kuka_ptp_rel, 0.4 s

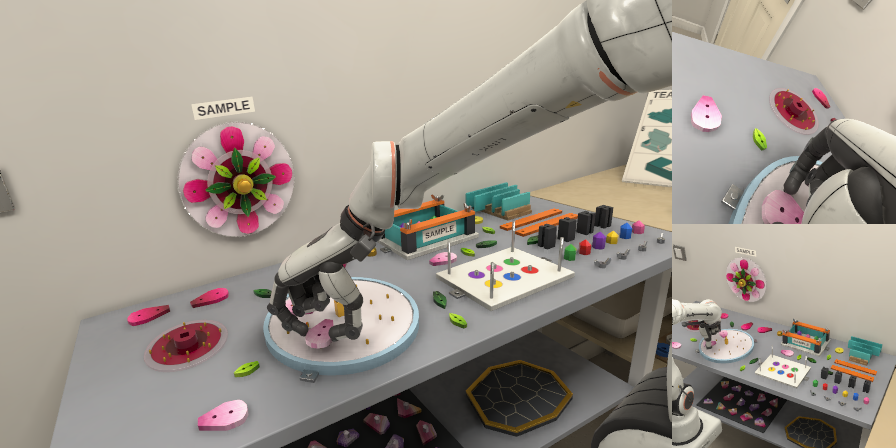R joints -12 -13 131 25 40 -69, 469 181 36, 0 0 -100, 70 72 0, 21, tips 24 37 155, 24 95 157, 9 64 89, -14 61 79, -31 59 72. Torso joints 364. Base. Camera -64 338 426, 88 -34 -34, -39 -91 -11

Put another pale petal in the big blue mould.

PTP_REL {A1 0.20, A2 0.97, A3 0.96, A4 2.41, A5 -1.38, A6 -2.51}
GRIP(5.5)
